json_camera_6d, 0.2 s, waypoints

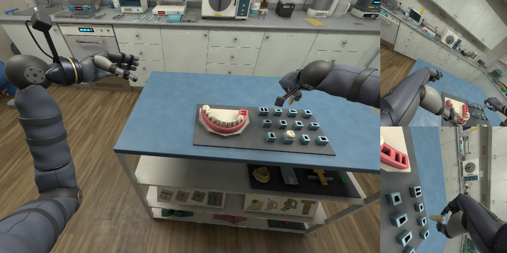R 391 -117 651, 58 39 72, -34 -68 65, 9, tips 15 29 124, 15 62 125, 7 45 63, -10 42 56, -22 42 51. L -159 -164 484, 92 12 36, 19 67 -72, 96, tips 15 12 123, 21 -106 124, 4 -106 125, -13 -107 122, -28 -104 102. Camera 524, 0 -69 -72
{"right": {"position": [0.391, -0.117, 0.651], "rotation": [-0.740, 0.621, 0.259, -0.344, -0.680, 0.648], "gripper": 0.009, "thumb": [0.015, 0.029, 0.124], "index": [0.015, 0.062, 0.125], "middle": [0.007, 0.045, 0.063], "ring": [-0.010, 0.042, 0.056], "little": [-0.022, 0.042, 0.051]}, "left": {"position": [-0.159, -0.164, 0.484], "rotation": [0.330, -0.733, -0.595, 0.195, 0.670, -0.717], "gripper": 0.096, "thumb": [0.015, 0.012, 0.123], "index": [0.021, -0.106, 0.124], "middle": [0.004, -0.106, 0.125], "ring": [-0.013, -0.107, 0.122], "little": [-0.028, -0.104, 0.102]}}

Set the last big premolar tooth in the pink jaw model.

{"right": {"position": [0.348, -0.112, 0.646], "rotation": [-0.685, 0.707, 0.175, -0.493, -0.627, 0.603], "gripper": 0.000, "thumb": [0.016, 0.040, 0.122], "index": [0.017, 0.050, 0.122], "middle": [0.007, 0.044, 0.063], "ring": [-0.010, 0.042, 0.056], "little": [-0.021, 0.042, 0.051]}, "left": {"position": [-0.159, -0.164, 0.484], "rotation": [0.330, -0.733, -0.595, 0.196, 0.670, -0.716], "gripper": 0.096, "thumb": [0.015, 0.012, 0.123], "index": [0.021, -0.106, 0.124], "middle": [0.004, -0.106, 0.125], "ring": [-0.013, -0.107, 0.122], "little": [-0.028, -0.104, 0.102]}}
